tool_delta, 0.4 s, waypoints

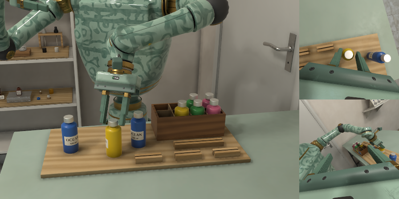R -290 144 1151, 95 18 -25, -28 19 -94, 110. L -93 406 860, -13 87 -48, -96 0 26, 41. Base. Camera 1370, 0 38 93, 100 -1 0

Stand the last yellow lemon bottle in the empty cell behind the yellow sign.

R500500500 L505500491500500500479 B500500500
